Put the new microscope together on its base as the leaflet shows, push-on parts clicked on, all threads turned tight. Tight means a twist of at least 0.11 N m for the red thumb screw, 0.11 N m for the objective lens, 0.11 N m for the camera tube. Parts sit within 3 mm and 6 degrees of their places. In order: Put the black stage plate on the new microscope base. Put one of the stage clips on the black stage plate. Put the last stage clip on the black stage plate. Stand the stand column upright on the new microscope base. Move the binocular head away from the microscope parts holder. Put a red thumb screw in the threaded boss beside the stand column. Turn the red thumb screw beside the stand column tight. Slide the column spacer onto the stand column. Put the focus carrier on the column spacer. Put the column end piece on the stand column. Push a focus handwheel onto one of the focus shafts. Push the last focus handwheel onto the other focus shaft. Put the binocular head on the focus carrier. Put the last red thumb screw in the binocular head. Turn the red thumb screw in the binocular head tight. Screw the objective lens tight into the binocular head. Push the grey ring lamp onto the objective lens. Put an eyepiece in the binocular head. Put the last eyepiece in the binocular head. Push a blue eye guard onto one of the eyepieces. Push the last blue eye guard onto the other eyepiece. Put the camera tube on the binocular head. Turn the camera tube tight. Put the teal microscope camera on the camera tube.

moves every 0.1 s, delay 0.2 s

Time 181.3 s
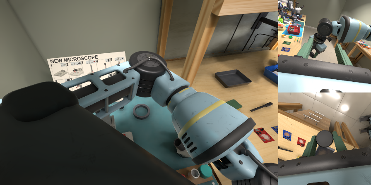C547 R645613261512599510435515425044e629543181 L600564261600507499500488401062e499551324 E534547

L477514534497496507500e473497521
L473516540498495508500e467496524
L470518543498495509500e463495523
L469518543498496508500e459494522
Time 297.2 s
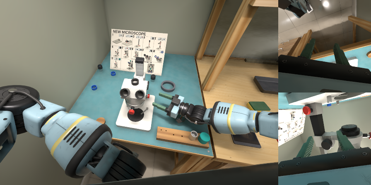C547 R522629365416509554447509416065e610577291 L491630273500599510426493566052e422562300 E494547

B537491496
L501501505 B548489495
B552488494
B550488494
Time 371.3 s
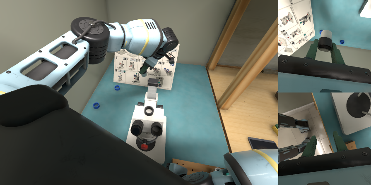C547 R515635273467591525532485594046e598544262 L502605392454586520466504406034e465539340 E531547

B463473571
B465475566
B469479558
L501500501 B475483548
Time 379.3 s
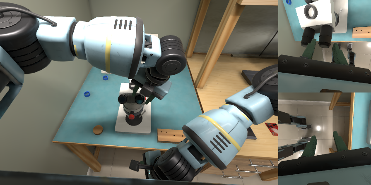C547 R500639281459591511486482597046e581550304 L500588330468593519585537462046e442522311 E503547

hold
hold
hold
hold
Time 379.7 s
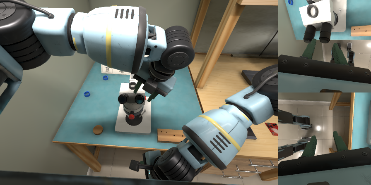C547 R500639281459591511486482597046e581550304 L501584329468593519585537462046e443521311 E503547

B501500499
B508497490
B522492474
B536486458
B546481446
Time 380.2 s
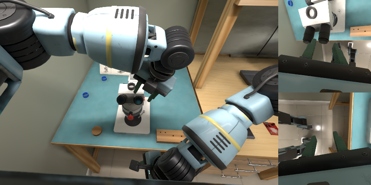C547 R500639281460591511486482597046e582550305 L501584330468593520585537462046e444521313 E503547

B550478441
L502500500500500501500 B549479442
L501499498 B541482450
B529488463
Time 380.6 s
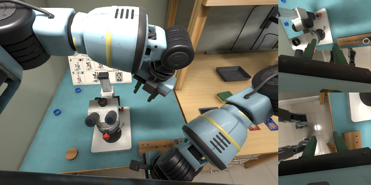C548 R500640280459591511486482597046e581550303 L501584329468593519585537462046e443521310 E503547

B515494480
hold
hold
hold
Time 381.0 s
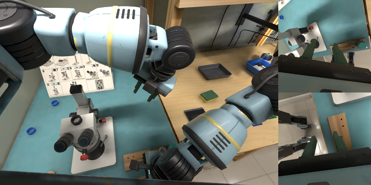C548 R500640280459591511486482598046e581550303 L501584329467593519585538462046e443521310 E503547

hold
hold
hold
hold
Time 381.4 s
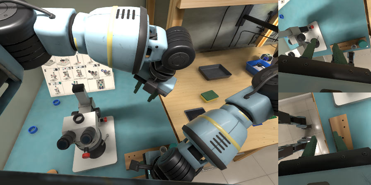C547 R500640281459591511486482597046e581550303 L501584329467593519585538462046e443521310 E503547

L499498500500500500508
L493490502501497500500
L486480504503495499500
L478475506504493499500
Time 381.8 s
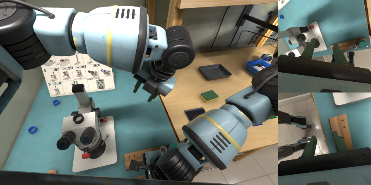C547 R500639281459591511486482597046e581550304 L499581330467592520586538465054e442520310 E503547

L473474508504492500500e478477493
L471478509504492500500e477473490
L468482510504492499500e474480491
L460486514504492499500
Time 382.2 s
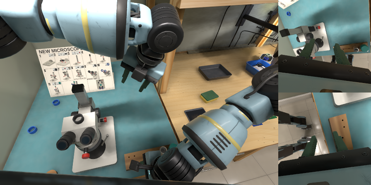C547 R500639281459591511486482597046e581550304 L489572333466592521589539476054e433511308 E503547

L452491518503491499500
L448497519503491500500
L447502520503491500500
L449506520503492500500e463505490
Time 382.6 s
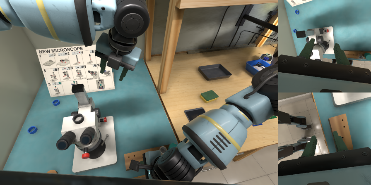C547 R500640281459591511486482597046e581550304 L467568341464591522592539492054e416509305 E503547

L448510520502492500500e466505489
L450513519502492500500
L450515519503493500500
L451518518503493500500
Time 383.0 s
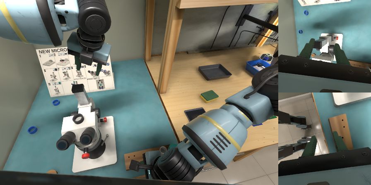C547 R500639281459591511486482597046e581550304 L447572349462590520592538503054e401513300 E503547

L452521518504493500500
L454524517505493499500
L454526516505493499500
L455529515505493499500
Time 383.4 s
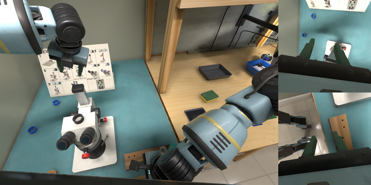C547 R500639281459591511486482597046e581550304 L425581357461589521592537515054e388520296 E503547

L457533515506493499500
L460535514507493499500
L462537513508493499500
L464539511508493498500e489518493
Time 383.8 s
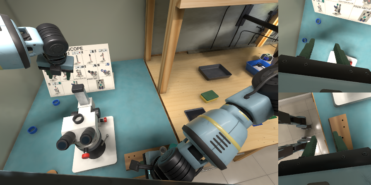C547 R500639281459591511486482597046e581550304 L406595363459588524590534528054e380529292 E503547

L465541510509493498500e490517493
L467543510509493498500e492520494
L468545510509493497500e494523495
L470545510510493496500e496522496
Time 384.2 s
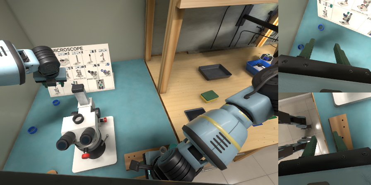C547 R500639280459591511486482597046e581550304 L391613368459586531587527541054e376538289 E503547

L471545509511492496500e499523498
L473543509511492497500e502524500
L476539509510492496500e504523502
L482535508509492496500
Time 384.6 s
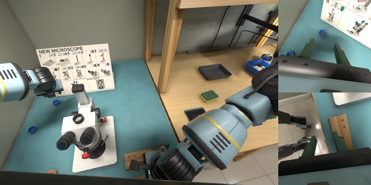C547 R500640281459591511486482597046e581550304 L378633372459582539582515555054e376548289 E503547

L486529507508492496500
L490523507508493497500
L492520506507494497500
L496512503
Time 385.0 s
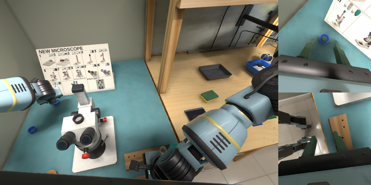C547 R500639281459591511486482597046e581550304 L371646375458579544576503565054e379557290 E503547

L498503501501499499500
hold
hold
L499506503
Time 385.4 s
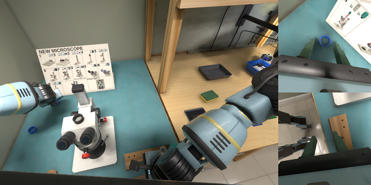C547 R500639281459591511486482597046e581550304 L369649376459579546574500568054e380559290 E503547

L497513507500500501500
L496516508
L494514508
L493513508
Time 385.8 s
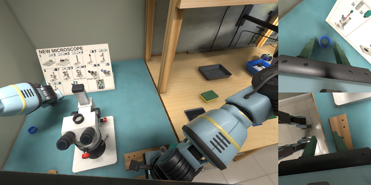C547 R500639281459591511486482597046e581550304 L368655378458579545574500567054e383563292 E503547

L494511507
L497506504
L499501501
hold
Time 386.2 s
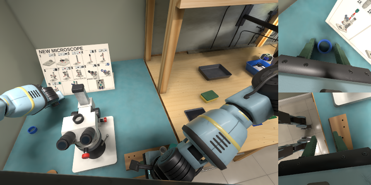C547 R500639281459591511486482597046e581550304 L366658381458579545574500568054e388568294 E503547

hold
L500500500500500500474
hold
hold
hold
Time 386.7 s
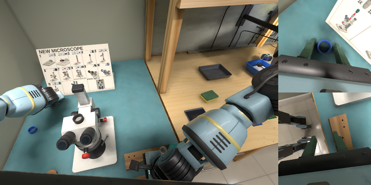C547 R500639281459591511486482597046e581550304 L366658381458579545574500567037e388568294 E503547

L500498500
L502490501
L506481505500500499500e495485502
L516478513501499498500
